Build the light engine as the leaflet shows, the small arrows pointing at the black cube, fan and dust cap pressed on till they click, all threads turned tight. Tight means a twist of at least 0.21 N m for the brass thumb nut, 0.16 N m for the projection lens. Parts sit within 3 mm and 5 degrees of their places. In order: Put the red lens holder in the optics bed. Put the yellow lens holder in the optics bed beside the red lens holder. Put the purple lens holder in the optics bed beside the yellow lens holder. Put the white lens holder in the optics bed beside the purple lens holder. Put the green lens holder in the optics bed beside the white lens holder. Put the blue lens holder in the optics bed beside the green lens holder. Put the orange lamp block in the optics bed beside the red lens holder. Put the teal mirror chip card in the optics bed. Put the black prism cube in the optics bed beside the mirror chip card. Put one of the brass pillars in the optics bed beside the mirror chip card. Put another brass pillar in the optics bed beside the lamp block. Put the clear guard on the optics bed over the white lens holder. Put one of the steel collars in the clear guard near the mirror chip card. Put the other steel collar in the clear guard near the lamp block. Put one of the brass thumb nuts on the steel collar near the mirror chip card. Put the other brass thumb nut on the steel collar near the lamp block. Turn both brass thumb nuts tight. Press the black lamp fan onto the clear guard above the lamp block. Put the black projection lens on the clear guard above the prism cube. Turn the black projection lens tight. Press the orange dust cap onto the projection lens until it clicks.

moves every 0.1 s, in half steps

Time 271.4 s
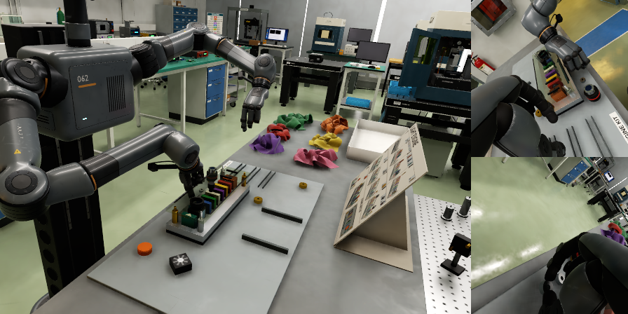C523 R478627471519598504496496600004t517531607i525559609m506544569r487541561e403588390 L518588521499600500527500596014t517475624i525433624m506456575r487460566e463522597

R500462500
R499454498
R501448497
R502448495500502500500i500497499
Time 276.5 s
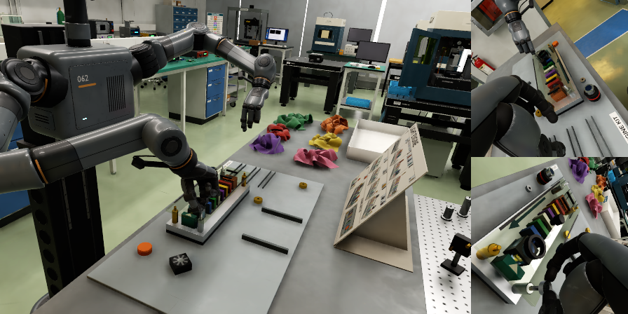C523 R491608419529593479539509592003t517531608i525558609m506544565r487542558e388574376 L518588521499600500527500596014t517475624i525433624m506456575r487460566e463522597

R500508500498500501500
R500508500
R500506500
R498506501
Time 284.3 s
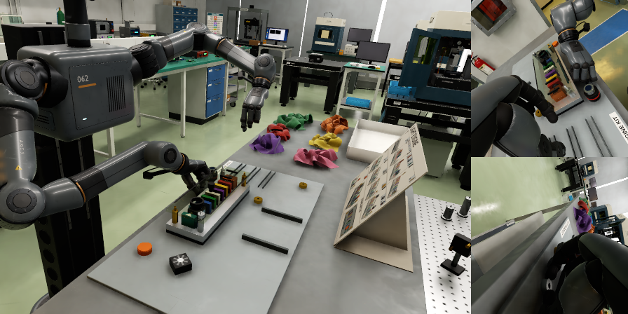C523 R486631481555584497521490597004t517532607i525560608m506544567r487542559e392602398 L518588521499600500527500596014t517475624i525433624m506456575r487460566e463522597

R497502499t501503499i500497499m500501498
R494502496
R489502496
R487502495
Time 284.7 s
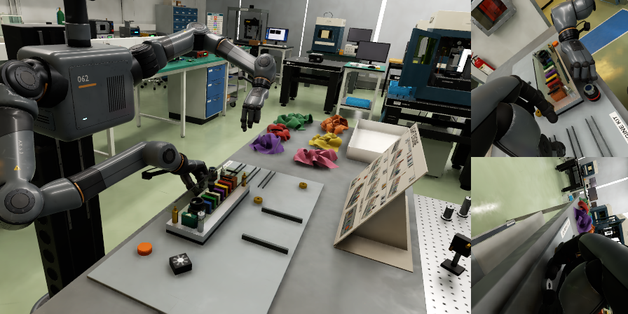C523 R485631481555583497521490597004t517532607i525560608m506545565r487542558e391602397 L518588521499600500527500596014t517475624i525433624m506456575r487460566e463522597

R485502496
R485502496
R485502496
R485502496
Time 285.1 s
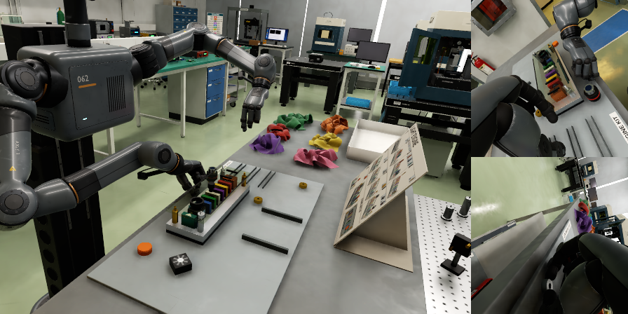C523 R482631480555583497521490597004t517532607i525560608m506545565r487542558e389602396 L518588521499600500527500596014t517475624i525433624m506456575r487460566e463522597

R487502497
R490502498
Rt500501500i500499500
R497502499t500499500i500501500
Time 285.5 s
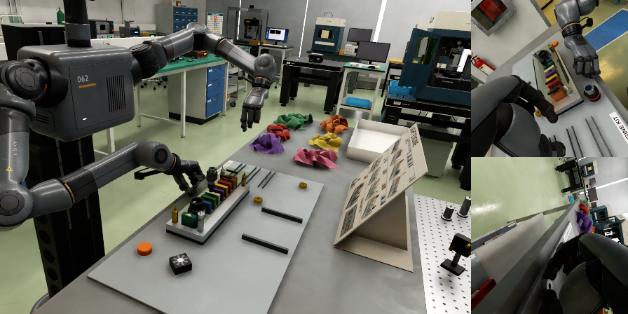C523 R480631480555583497521490597004t517532607i525560608m506545565r487542558e387602396 L518588521499600500527500596014t517475624i525433624m506456575r487460566e463522597

Rt500498500i500502500
Rt500498500i500502500
Rt500497500i500503500
Rt500495501i500506501m500500502r500500501
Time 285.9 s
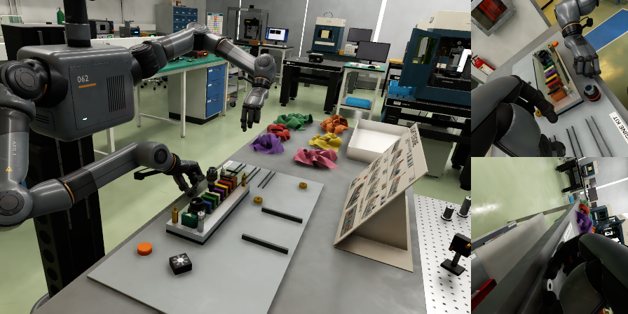C523 R480631480555584497521490597006t517530607i525561608m506545565r487542558e387602396 L518588521499600500527500596014t517475624i525433624m506456575r487460566e463522597

Ri501508501m500499505r500499505
Ri501508501m500500506r500498506
R500500500i501507502m500500506r500499506
Rt501499500m500500505r500499504
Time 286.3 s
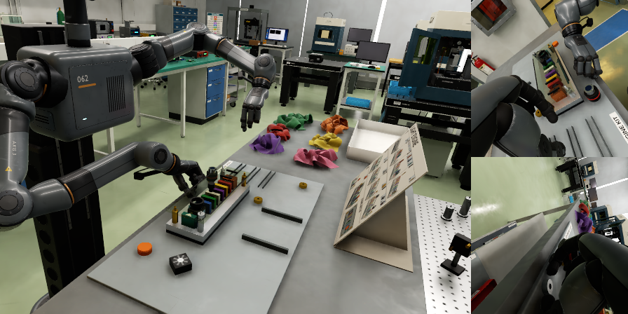C523 R480631480555584497521490597014t517526608i526568608m506545571r487540564e387602396 L518588521499600500527500596014t517475624i525433624m506456575r487460566e463522597

R500500500501498506500
R502500499500494513500
R504502500497492521500r500500501
R503502501498490528500i500501502
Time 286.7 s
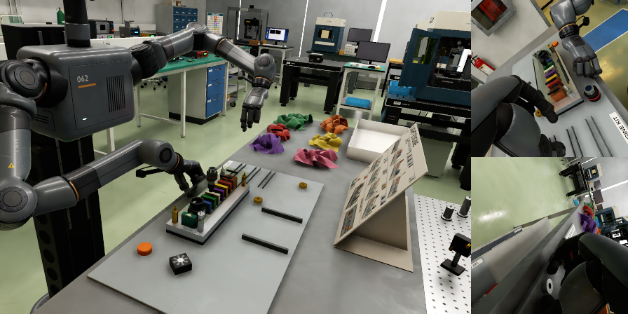C523 R480631480549587499518491598015t518525608i526570609m506544574r487540566e392598394 L518588521499600500527500596014t517475624i525433624m506456575r487460566e463522597

R503500501499488530500
R502500499498486532500i500500502
R502502499498486532500i500500501
R502502499497488530500i500499500
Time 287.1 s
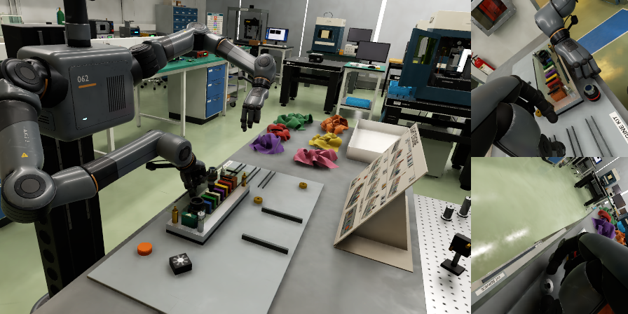C523 R480631480528596501510496599015t518525608i526570610m506544574r487540567e404591393 L518588521499600500527500596014t517475624i525433624m506456575r487460566e463522597

R500502500497488530500
R500500500499488530500i500498500
R503500501499490525500
R503498501500492518500i500499499
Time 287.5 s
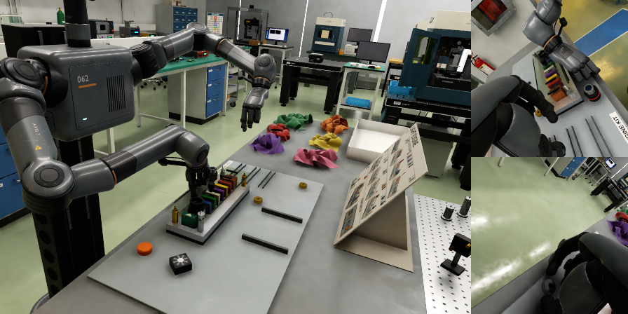C523 R479632480507600501502499600015t518525608i526568610m506544574r487540567e413587396 L518588521499600500527500596014t517475624i525433624m506456575r487460566e463522597

R501498502500496509500
hold
hold
hold
R502502499t500498500i500501500
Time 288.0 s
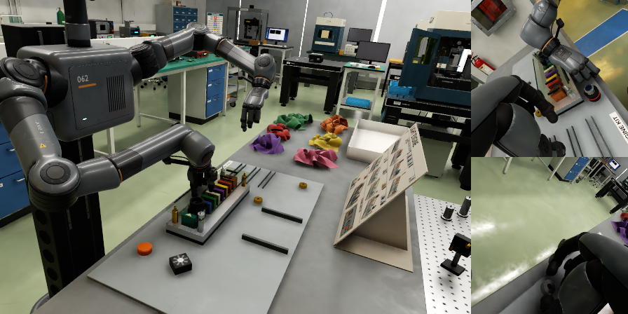C523 R479631480501600501500499600014t518525608i526568609m506544574r487540567e415586397 L518588521499600500527500596014t517475624i525433624m506456575r487460566e463522597

R503504501t500502500i500498500
R501504502t500502499i500498499r500500499
R500504500t500502500i500498500r500501500
Ri500499500r500500499
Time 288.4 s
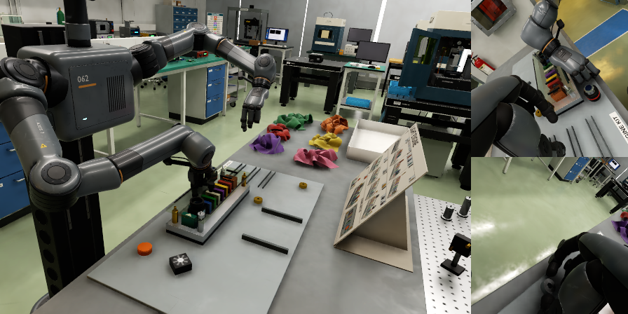C523 R479632480501600501500499600012t518527607i526566608m506544574r487540566e415586397 L518588521499600500527500596014t517475624i525433624m506456575r487460566e463522597

Rt500503499i500497499m500500497r500500498
Rr500500497
Rt500503499i500497499m500500497r500500497
Rt500502500i500498500m500500497r500500497
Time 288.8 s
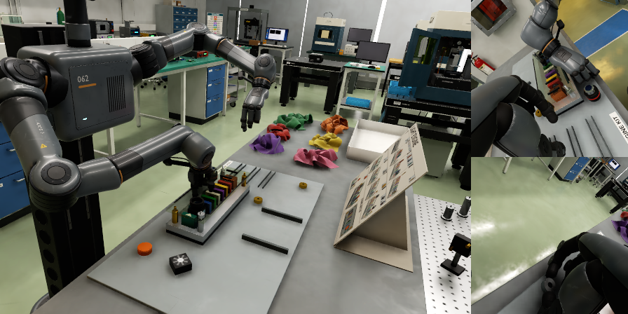C523 R479632480501600501500499600008t518529606i525563607m506544571r487540563e415587397 L518588521499600500527500596014t517475624i525433624m506456575r487460566e463522597

Rt500499501i500500501m500500503r500500503
Rt500502501i500497501
Rt500503501i500496501
Rm500500502
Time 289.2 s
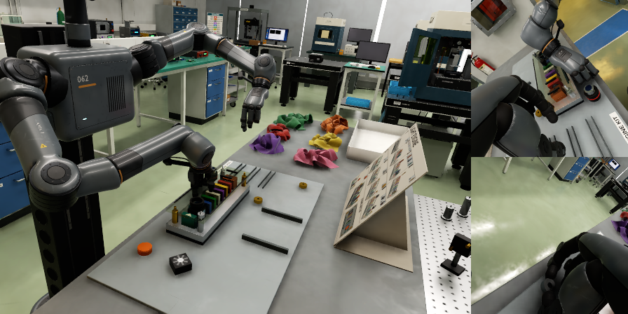C523 R479632480501600501500499600005t518530608i525561609m506544574r487540566e415586397 L518588521499600500527500596014t517475624i525433624m506456575r487460566e463522597

Rt500499500i500500499
Rt500502498i500498498m500500498r500500498
Rm500500497r500500497
Rt500503499i500497499
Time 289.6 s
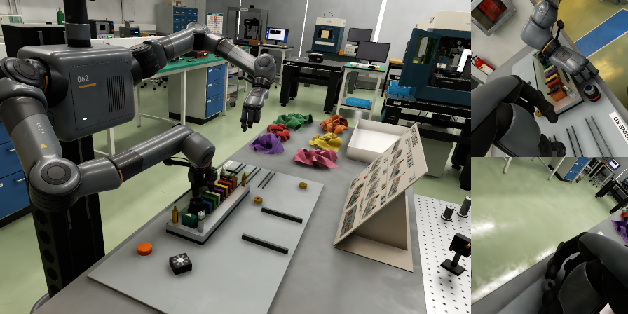C523 R479632480501600501500499600005t517531607i525561608m506544573r487541565e415586397 L518588521499600500527500596014t517475624i525433624m506456575r487460566e463522597

Rm500500497r500500497
Rm500500497r500500497
Rt501503499i500497499m500500497
Rm500500497r500500497
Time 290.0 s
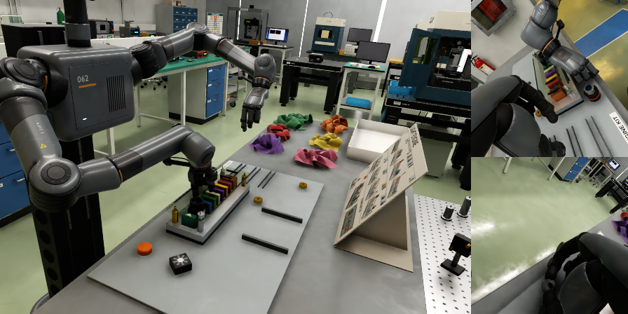C523 R479632480501600501500499600004t517531607i525560608m506544569r487541561e415586397 L518588521499600500527500596014t517475624i525433624m506456575r487460566e463522597

Rm500500497
Rm500500497r500501498
hold
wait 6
R500490500
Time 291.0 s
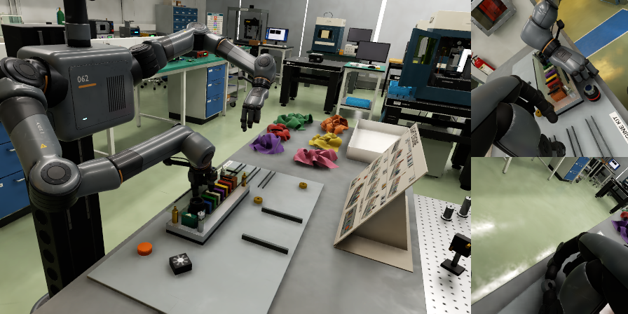C523 R479632480501600501500499600004t517531607i525560608m506544566r487542559e415586397 L518588521499600500527500596014t517475624i525433624m506456575r487460566e463522597

R500476500
R500464500
R500456500
R500452500
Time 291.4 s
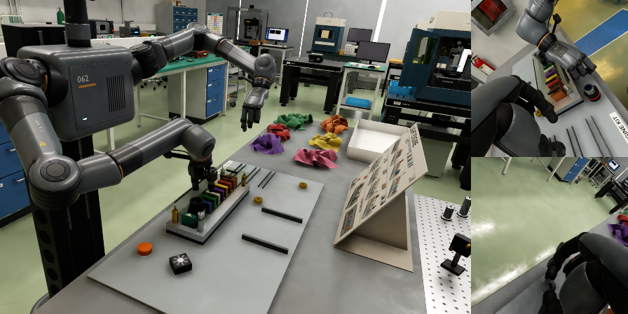C523 R479625480501600501500499600004t517531607i525560608m506544566r487542559e416584396 L518588521499600500527500596014t517475624i525433624m506456575r487460566e463522597

R502450499
R508450503500504500500
R520452508500512500500
R533458517501520502500
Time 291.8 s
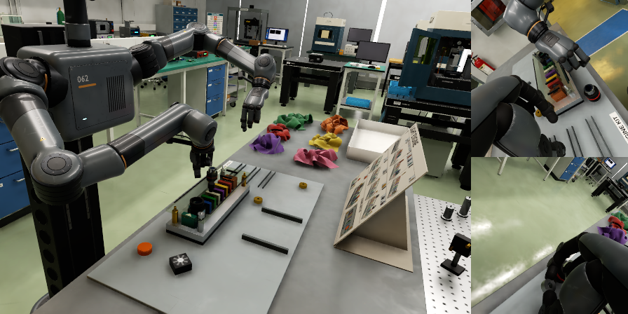C523 R481615481501600501504499600004t517531607i525560608m506544566r487542559e419581396 L518588521499600500527500596014t517475624i525433624m506456575r487460566e463522597

R546462522500526500500
R554472524498530501500
R557480525500534500500
R554490524500532500500
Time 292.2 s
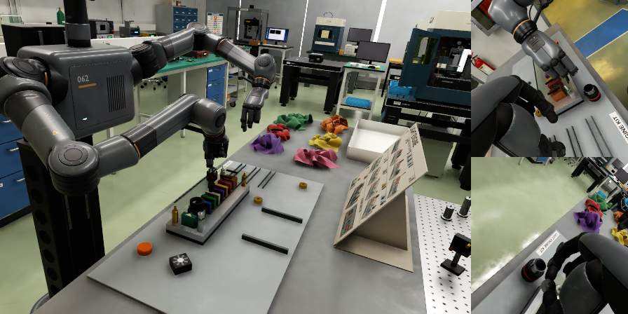C523 R491609485500600500522500598004t517531607i525560608m506544566r487542559e425578401 L518588521499600500527500596014t517475624i525433624m506456575r487460566e463522597

R548496521499528498500
R535504516499522498500
R521508512501514497500
R511508504
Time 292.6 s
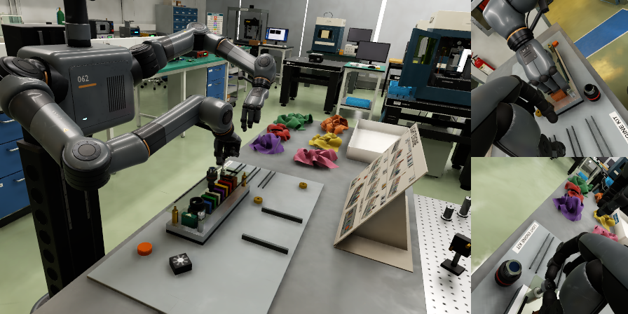C523 R500609490500600500541500591004t517531607i525560608m506544566r487542559e429577405 L518588521499600500527500596014t517475624i525433624m506456575r487460566e463522597

R503502501500502500500
hold
hold
R500502500499500498500
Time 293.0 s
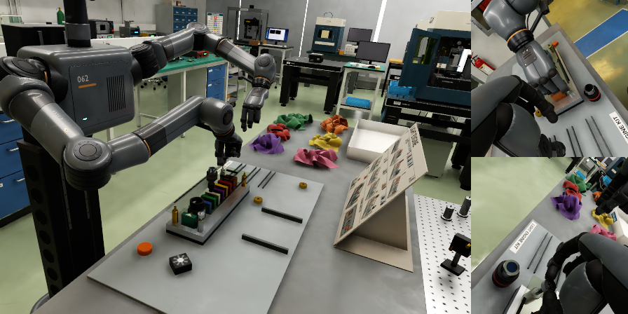C523 R501609490500600500542500591004t517531607i525560608m506544566r487542559e429578406 L518588521499600500527500596014t517475624i525433624m506456575r487460566e463522597

R500504500
R499506498498500496500
R499506498
R500506500
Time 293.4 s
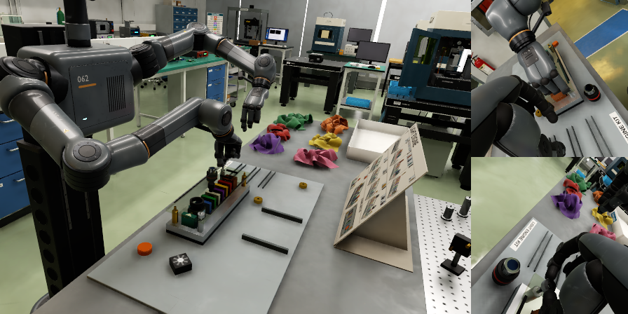C523 R501610490502600499542500591004t517531607i525560608m506544566r487542559e429578405 L518588521499600500527500596014t517475624i525433624m506456575r487460566e463522597

R498508501
R498508501
hold
R500502500
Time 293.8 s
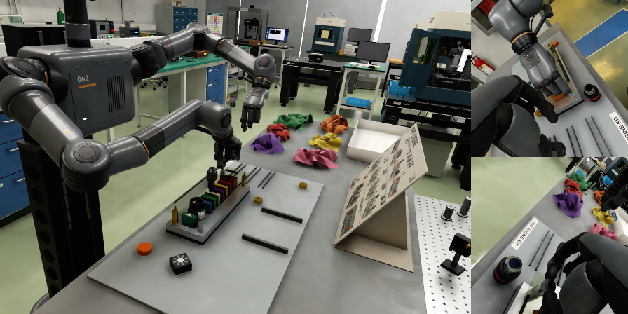C523 R501612490502600499542500591004t517531607i525560608m506544566r487542559e428579405 L518588521499600500527500596014t517475624i525433624m506456575r487460566e463522597

hold
hold
hold
R500504500
R500508500
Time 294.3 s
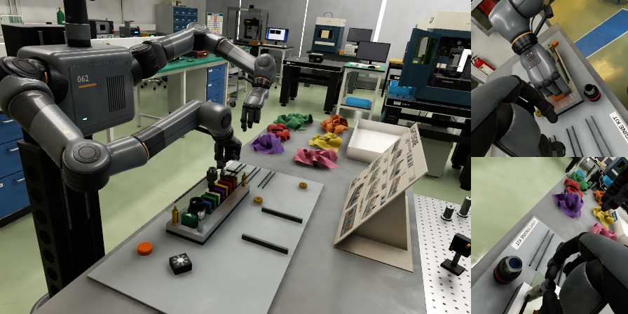C523 R501612490502600499542500591004t517531607i525560608m506544566r487542559e428579406 L518588521499600500527500596014t517475624i525433624m506456575r487460566e463522597

R500510500
R500508500m500500499r500501499
R500506500t500501500i500499500m500500499r500500499
Rt500499500i500501500m500500501r500499500
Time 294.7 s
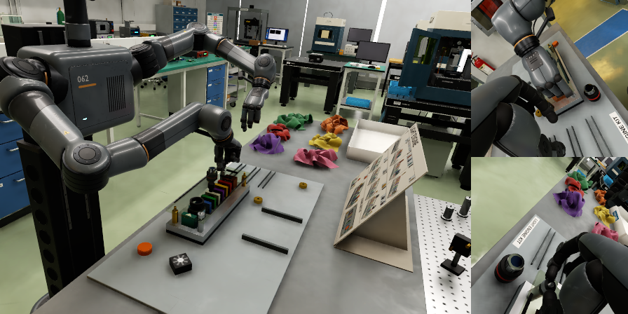C523 R501614490502600499542500591004t517531607i525560608m506544565r487542558e428580406 L518588521499600500527500596014t517475624i525433624m506456575r487460566e463522597

Rt500498500i500502500m500500501r500499501
Rt500498500i500503500
Rt500497500i500503500
Rt500494501i501507501m500500501r500500501
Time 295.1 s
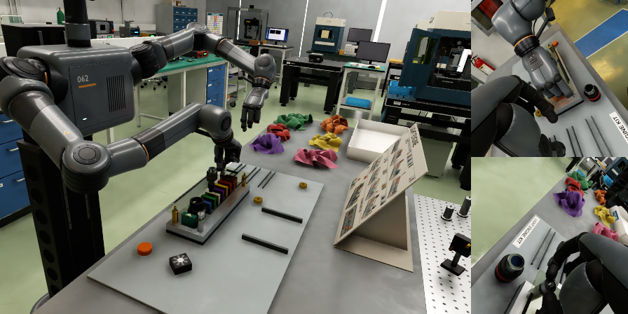C523 R501614490502600499542500591007t517529607i525562608m506544566r487541559e428580406 L518588521499600500527500596014t517475624i525433624m506456575r487460566e463522597

Rt500493502i501508501m500500505r500499504
Rt501494501i501508501m500500506r500499505
Rt500495501m500500506r500500505
Ri500502501m500500504r500500504
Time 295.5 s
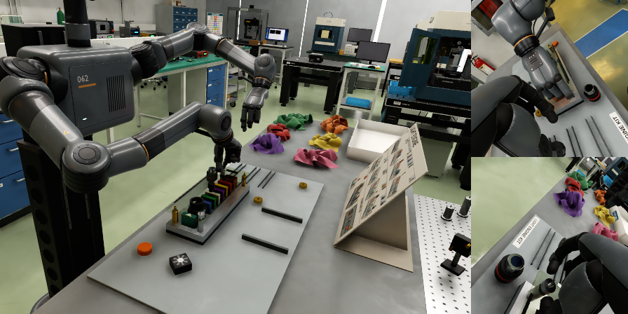C523 R501614490502600499542500591018t517523607i526571609m506544572r487540564e428580406 L518588521499600500527500596014t517475624i525433624m506456575r487460566e463522597

Rt500498501i500499501
Ri500498500
Ri500498500m500500501
Rt500500501
R499500498i500499500 L500498500
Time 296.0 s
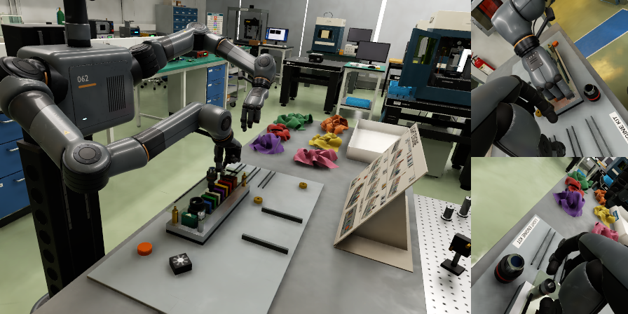C523 R501614490502600499542500591018t517522607i526569609m506544575r487540566e428579406 L518588521499600500527500596014t517475624i525433624m506456575r487460566e463522597

R499490498t500500501 L500492500
R500476500t500500501 L500486500
R500462500t500501500 L500488500
R498456501
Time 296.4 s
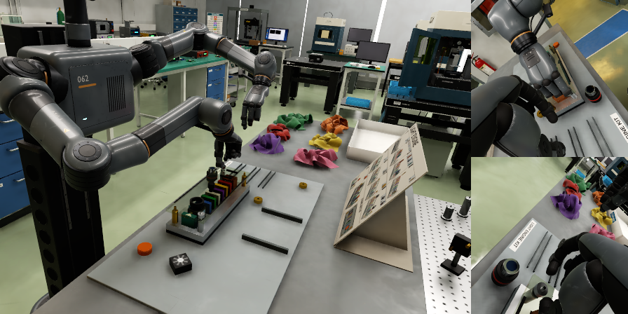C523 R501608490502600499542500591017t517523608i526569609m506544575r487540566e429578405 L518586521500600500527500596014t517475624i525433624m506456575r487460566e462522597

R500460500t500502499 L499506498
R500468500 L499514498
R500482500 L498512501
hold
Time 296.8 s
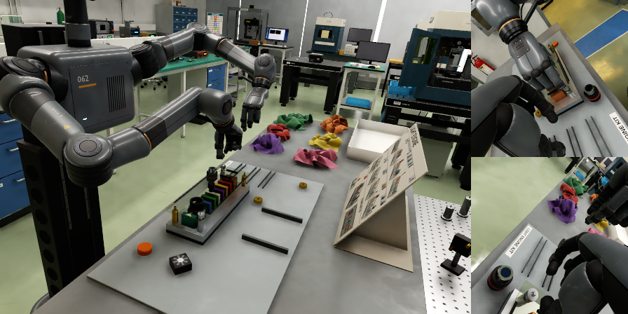C523 R501603490502600499541500591016t517524608i526569609m506544575r487540566e430575405 L518588521499600500527500596014t517475624i525433624m506456575r487460566e463523597

L500500500
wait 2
Rt500498503i500504505m500500504
Rt499488512i501515514m500505523
Rt499474516i502529515m500529543
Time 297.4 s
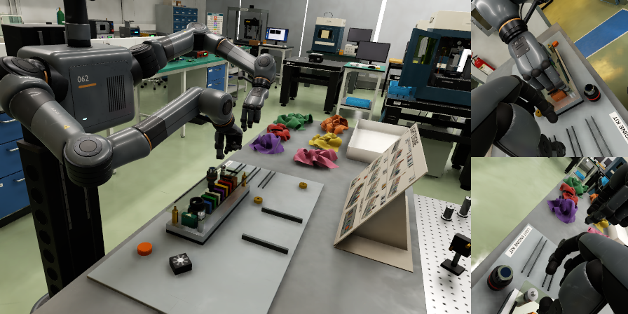C523 R501603490502600499542500591018t517523609i526571612m506544577r487540566e430575405 L518588521499600500527500596014t517475624i525433624m506456575r487460566e463523597

Rt500470512i502529509m500554544
R500500500t501474503i502522501m500553527
Rm500538507
Rt500494498m500518499
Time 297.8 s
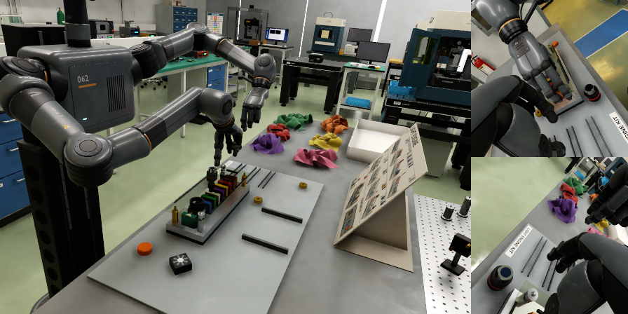C523 R501603490502600499542500591092t517491623i529604624m506595626r487540566e430575405 L518588521499600500527500596014t517475624i525433624m506456575r487460566e463523597

hold
R502500499t500507502i499494502m500498500
R513502489500508500500t500513502i499487502m500490500 L500492500
R530504479500516500500t500517501i498484501m500487500 L500486500
